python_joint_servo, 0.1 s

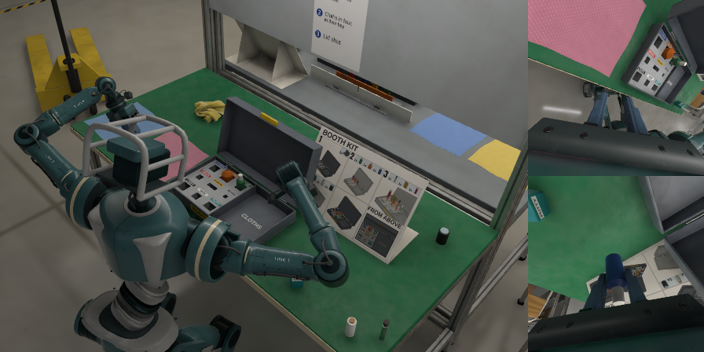R joints 120 80 -93 130 -95 106 -95, 369 -371 959, 32 -26 -91, 64 77 0, 31. L joints 141 74 -122 99 -49 94 -152, 392 330 993, 0 -47 -88, 1 -88 47, 30. Torso joints 245. Base. Camera -728 -761 2094, 68 35 -65, 46 -89 1
right.servo_j([2.087, 1.402, -1.619, 2.266, -1.649, 1.848, -1.658])
right.gripper.move(0.031)
left.servo_j([2.460, 1.299, -2.123, 1.730, -0.853, 1.634, -2.655])
left.gripper.move(0.030)
torso.move(0.245)
base.move(0.000, 0.000, 0.000)

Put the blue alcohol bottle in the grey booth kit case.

right.servo_j([2.064, 1.233, -1.622, 2.259, -1.619, 1.819, -1.529])
right.gripper.move(0.027)
left.servo_j([2.460, 1.300, -2.123, 1.729, -0.852, 1.635, -2.655])
